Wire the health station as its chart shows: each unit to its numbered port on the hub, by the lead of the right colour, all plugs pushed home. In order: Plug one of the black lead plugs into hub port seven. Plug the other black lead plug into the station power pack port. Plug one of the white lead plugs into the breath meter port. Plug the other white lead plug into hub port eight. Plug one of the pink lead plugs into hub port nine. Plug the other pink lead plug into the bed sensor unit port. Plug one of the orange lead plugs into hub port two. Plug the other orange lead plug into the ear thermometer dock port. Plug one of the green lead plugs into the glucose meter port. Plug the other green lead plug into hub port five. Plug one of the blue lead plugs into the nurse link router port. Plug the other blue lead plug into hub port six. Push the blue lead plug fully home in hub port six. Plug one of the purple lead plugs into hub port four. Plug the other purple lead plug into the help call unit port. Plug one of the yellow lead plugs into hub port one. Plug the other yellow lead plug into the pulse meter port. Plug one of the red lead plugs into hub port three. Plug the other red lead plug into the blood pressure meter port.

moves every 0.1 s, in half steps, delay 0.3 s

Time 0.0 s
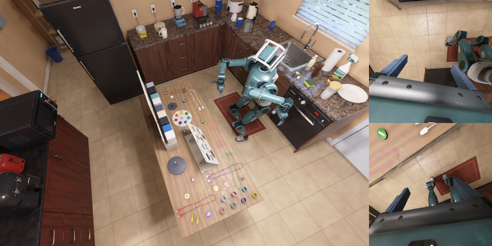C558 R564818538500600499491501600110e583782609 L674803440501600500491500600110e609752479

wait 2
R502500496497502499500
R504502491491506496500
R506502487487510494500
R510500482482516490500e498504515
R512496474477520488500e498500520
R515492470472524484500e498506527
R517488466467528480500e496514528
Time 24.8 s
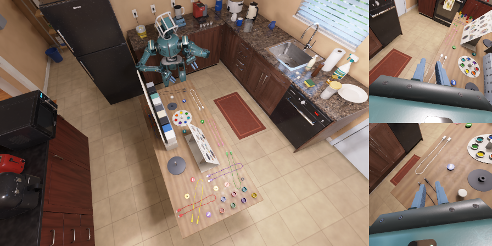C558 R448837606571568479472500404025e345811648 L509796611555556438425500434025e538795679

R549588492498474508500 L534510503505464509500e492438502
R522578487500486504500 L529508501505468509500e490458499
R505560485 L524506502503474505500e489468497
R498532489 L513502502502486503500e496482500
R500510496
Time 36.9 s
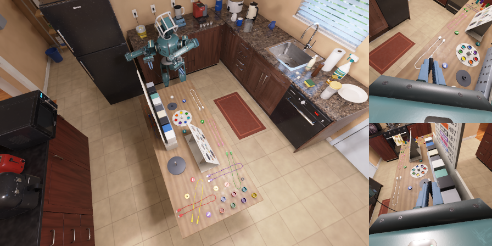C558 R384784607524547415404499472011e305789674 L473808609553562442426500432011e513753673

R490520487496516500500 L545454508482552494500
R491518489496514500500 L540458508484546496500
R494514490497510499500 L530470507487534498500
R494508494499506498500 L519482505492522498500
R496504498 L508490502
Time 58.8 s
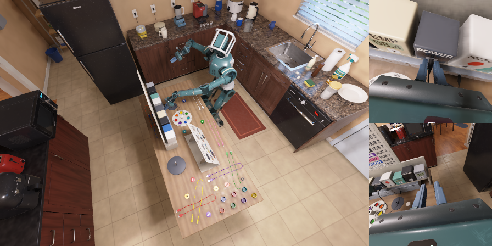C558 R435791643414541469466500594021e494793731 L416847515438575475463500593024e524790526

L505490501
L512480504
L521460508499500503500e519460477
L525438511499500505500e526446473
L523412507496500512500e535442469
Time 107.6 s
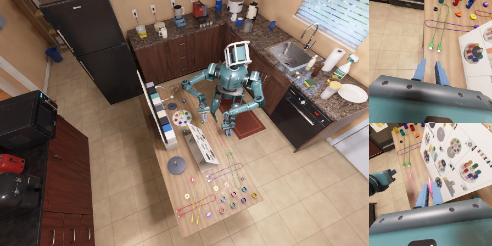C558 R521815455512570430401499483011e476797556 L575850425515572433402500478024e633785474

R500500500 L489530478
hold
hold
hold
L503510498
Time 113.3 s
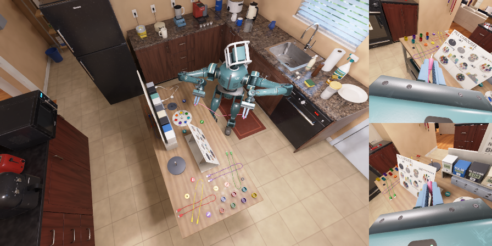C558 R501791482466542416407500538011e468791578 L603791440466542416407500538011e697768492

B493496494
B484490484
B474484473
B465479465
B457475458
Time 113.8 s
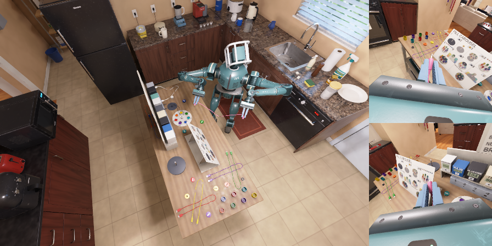C558 R498792487464543417408500540011e468791584 L599792443464543417408500540011e694768494

B451471451
B448470447
B447469447
B447470447
B451472451
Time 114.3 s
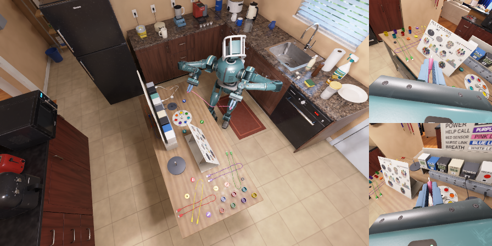C558 R481791535450542424416501555011e467791635 L572791474451542424416500555011e675768508

B456474456
B464478463
B472483471
B481489481
B492495491
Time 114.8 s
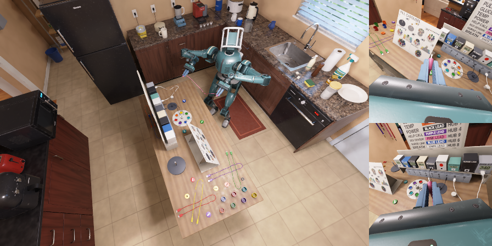C558 R471791588438542434428501569011e476791688 L551791512438542434427500569011e657768526

B505496491
B518489480
B529480464
B537473452
B540470447
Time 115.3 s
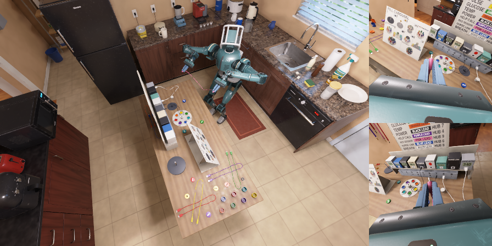C558 R467791600433542439432500574011e477791701 L541791519433542439432500573011e648768527

B537472450
B529478460
B519487475
B506496491
hold
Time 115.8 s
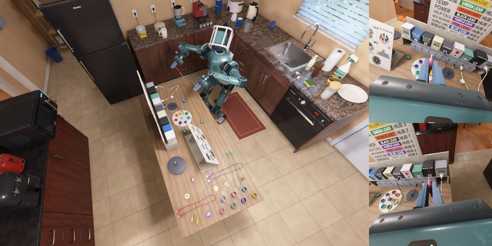C558 R434792624424542451446501584011e464791721 L493792531424543451446500584011e600768519

hold
hold
hold
hold
hold
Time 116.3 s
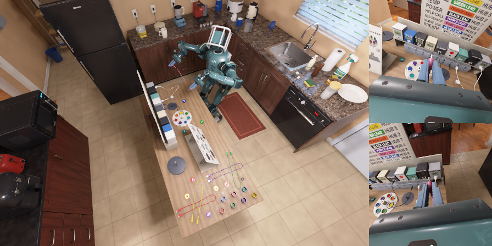C558 R433791626423542453448500585011e463791723 L490791532423542453448500585011e596768519

hold
hold
hold
hold
R497512499502502499500 L484490500
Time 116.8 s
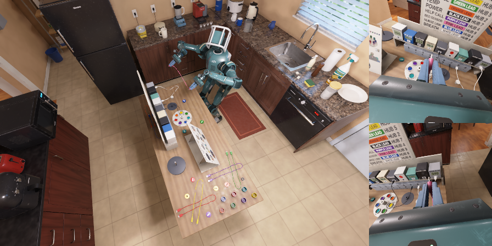C558 R433791626423542453448500585011e463791723 L490791532423542453448500585011e596768519

R495528499504506495500 L465476500499502503500
R489550497507510489500 L437456501498506504500
R484568493508512483500 L417440501497508507500
R478578490508514483500 L405432501495508508500e436462522
R476582484508514483500 L405432501495508508500
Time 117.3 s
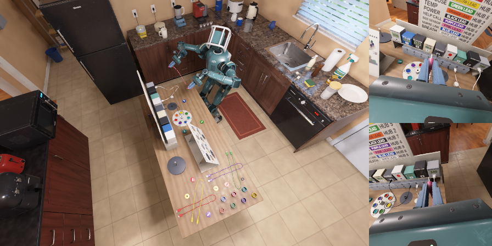C558 R431797626423547457451500587011e462793720 L482786532421541454449500586011e590765520

R473582472508510483500 L410432503497508507500
R469582456507508484500e485522453 L421442501497508507500
R464582440504504488500e486522438 L430448500497506507500
R460580431504502491500e489528427 L437452501497506507500
R458582423504500491500e492530421 L440456501499506505500
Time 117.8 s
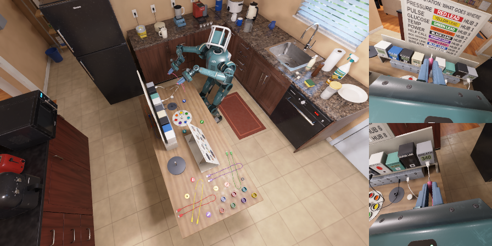C558 R424820619428562470462500592011e458799709 L457768532416535459456500590011e572757526

R455582418504500491500 L444458501498506504500
R455580418502500492500 L446460500498504504500
R455580418502498492500 L444458501499504505500
R455576422502498492500 L447462502499504505500
R457570430503500493500 L456466501498504504500e464492529
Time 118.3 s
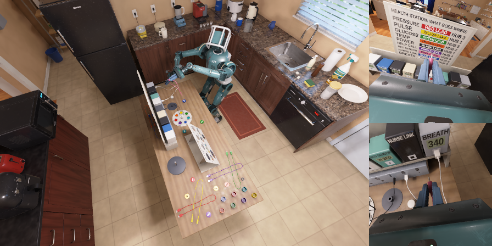C558 R412843597434570474463500593011e457808686 L440756532413531462460500592011e559754534

R469552453 L474478499
R482530478 L491490501
R491512494497498499500
hold
R498500501500500500500
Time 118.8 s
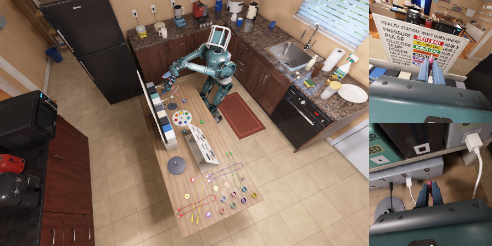C558 R402860582437574476463499593011e462813666 L431750533411529464463500593011e551753540

hold
hold
hold
hold
L502500499
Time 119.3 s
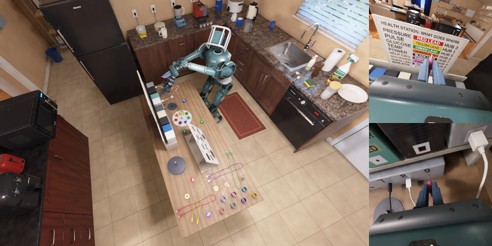C558 R402860582438574475463500593011e462813666 L431749533411528464463500593011e551753540

hold
hold
hold
hold
hold
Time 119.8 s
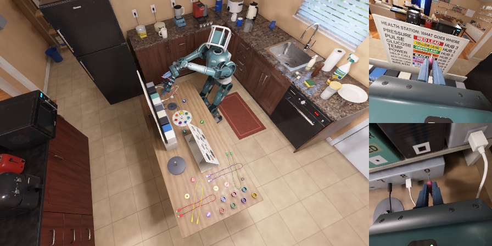C558 R402860582438574475463500593011e462813666 L431749533411528464463500593011e551753540

R499510498
R496520498
R495524496
R495520496
R495522499
R496522498
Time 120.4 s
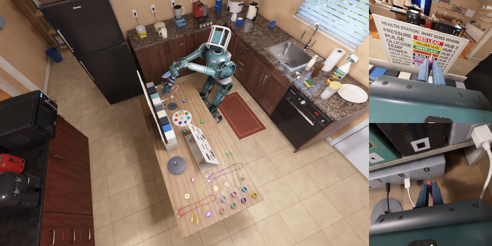C558 R401864581438574475463500593011e463815665 L431749533411528464463500593011e551753540

R492512495
R485502495
R485498495
R487500494
R487500494
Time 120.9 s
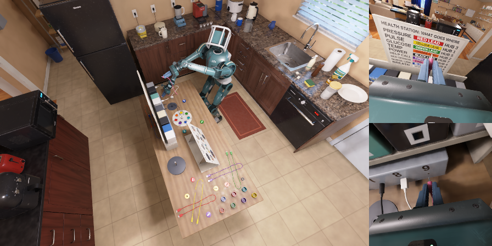C558 R399868580438574475463500593011e465816662 L431749533411528464463500593011e551753540

R487498494
R487498494
R484498493
R483498492
R481498493
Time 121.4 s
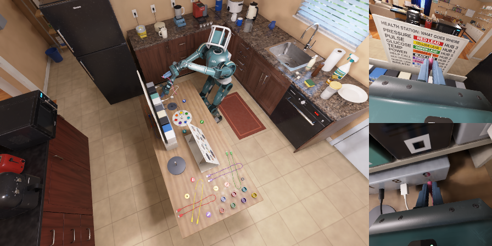C558 R396868579438575475463500593011e466816657 L431749533411528464463500593011e551753540

R487498494
hold
hold
hold
R493498497
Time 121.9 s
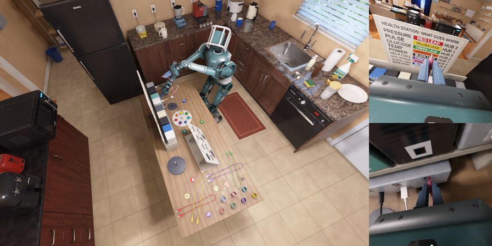C558 R394868579439575476463500593011e468815654 L431749533411528464463500593011e551753540

R499500498498498504514
R500500500499498503510
hold
hold
R503498501
R508490502
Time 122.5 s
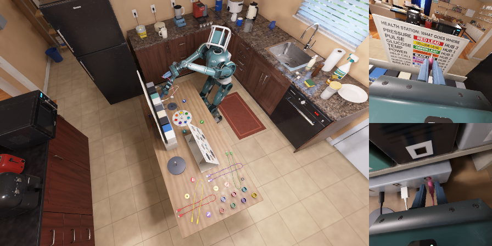C558 R394868578438574475462500593021e467815656 L431749532411528464463500593011e551753540

R513478506498500501500e483488526
R523458519 L499498503
R531442535 L500496507
R534430556 L499492514
R534420575499500503500 L500490519
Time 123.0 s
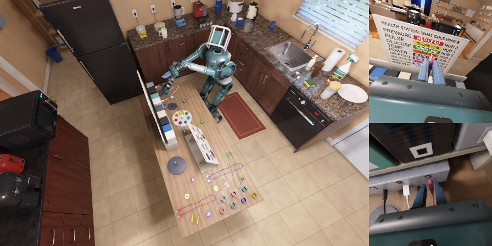C558 R398863580437574474462500593021e463813662 L431749533411528464463500593011e551753540

R535414584498500504500e477466605 L501488521
R536412583498500504500e485462595 L502488522
R539408577497498507500e495468592 L501490521
R540406569496496512500e502470588 L499492517
R544404565495494515500e507466580 L499492514
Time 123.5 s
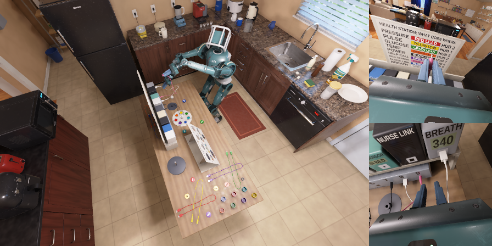C558 R407841600435571473462500592021e456806689 L431747538411528464463500593011e550752542

R549400557493492516500e511466575 L499492514
R553398549491490520500e514470566 L499492514
R555396544488488523500e518474564 L500494512
R554394540488488523500e518472557 L500494512
R552404536489490521500e519472551 L502494511
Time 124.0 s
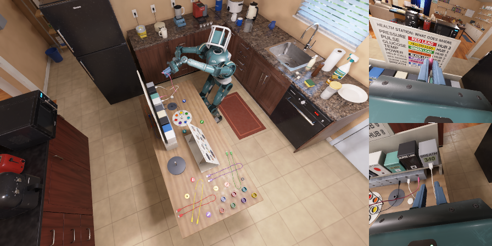C558 R420814617428559464456500590021e458797711 L431744542411528464463500593011e550750544

R539428526492492517500e515484536 L500496507
R525452515493494511500e511490522 L499498505
R511478507
hold
hold
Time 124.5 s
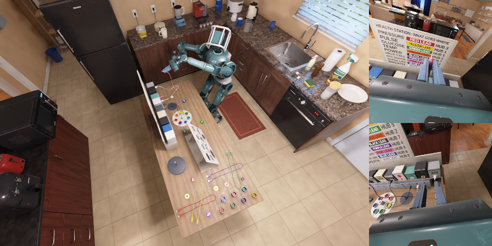C558 R432792626422542453448500585021e463792723 L431743544411528464463500593011e549749545

hold
B499501496
B497502484
B495504468
B493506453
B492508442
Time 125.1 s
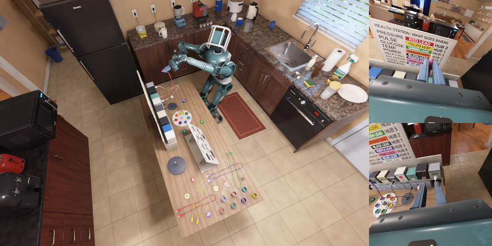C558 R433791629421541454449500586021e465791725 L429743547410528466465500594011e548749546

B491508436
B491508434
B492508438
B493507446
L501500497501502502500 B494505458
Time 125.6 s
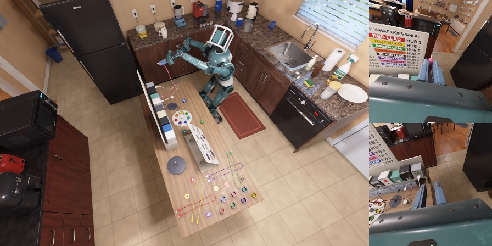C558 R438791659413541472469500595021e491791746 L416743580405528486486500599011e532749552

B496503473
L499500498500500500500 B498501489
hold
hold
hold
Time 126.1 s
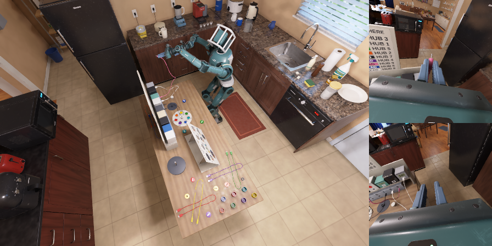C558 R445791677410541484483500599021e509791756 L413743602404528500500500600011e523749558

L501500502
hold
hold
L500500500
hold
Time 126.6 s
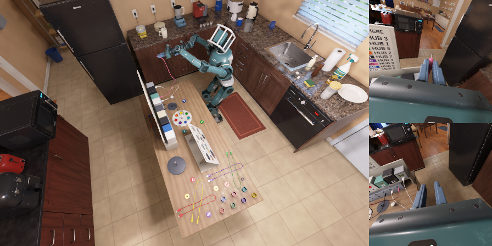C558 R445791676410541484483500599021e509791755 L412743601404528500500500600011e523749558

hold
hold
hold
L499502482501496497500
L497504460500490493500
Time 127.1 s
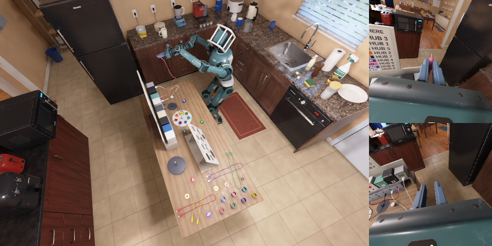C558 R445791676410541484483500599021e509791755 L412743601404528500500500600011e523749558

L494506429501480486500
L494508401502472480500
L494514389503470477500e497500507
L494522389504470479500e492502510
L494534405505474481500e489508509
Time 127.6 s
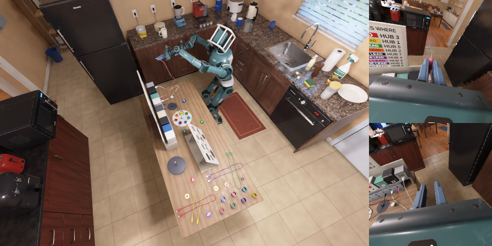C558 R445791676410541484483500599021e509791755 L411744586408538487486500599011e523750558

L495554426505480481500
L497572448504484484500
L496590467504490488500
L497606483505496490500
L498616492505498490500e496534467
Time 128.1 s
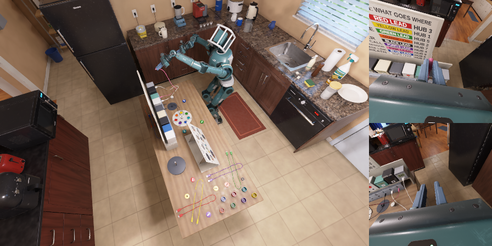C558 R445791676410541484483500599021e509791755 L410757563422555470465500594011e520753558

L497620499504500491500e495534473
L498618501504500491500e492538479
L498620501503500489500e491542485
L498622501503500489500e488544488
L498620501504500491500e488546491
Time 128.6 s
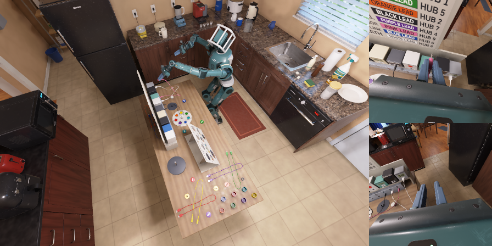C558 R445791676410541484483500599021e509791755 L409788561428563471462500593011e519763550

L500618500504500491500e487548494
L499618498504500491500e486548499
L497618499505500492500e486550504
L496614500505500492500e483554510
L495600499502500492500e485552514
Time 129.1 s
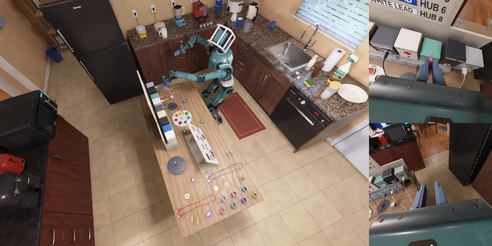C558 R445791676410541484483500599021e509791755 L409822561434570473462500593011e515776548

L492568498e489534516
L491536496
L493514497
hold
hold
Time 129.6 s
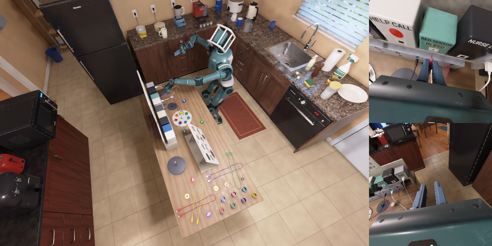C558 R445791676410541484483500599021e509791755 L407845560438574474462500593011e511788551

hold
hold
hold
L500498500
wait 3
L494506501
L487512501
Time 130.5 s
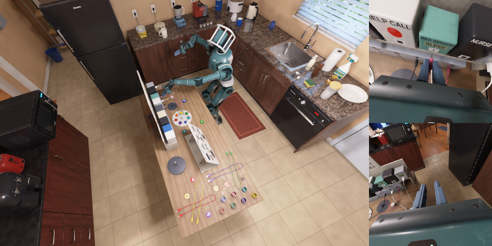C558 R445791676410541484483500599021e509791755 L407845560438574474462500593011e511788552

L487510501
L487502498
L488500496
L487500494
L485500495
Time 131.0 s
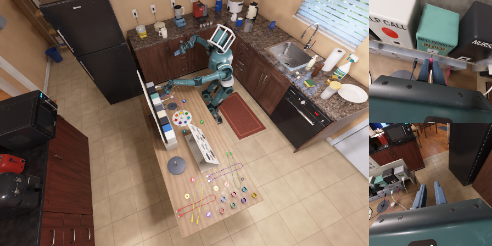C558 R445791676410541484483500599021e509791755 L404847560438574474462500593011e509791555

L485500495
L484498493
L484498493
L484496493
L481498493
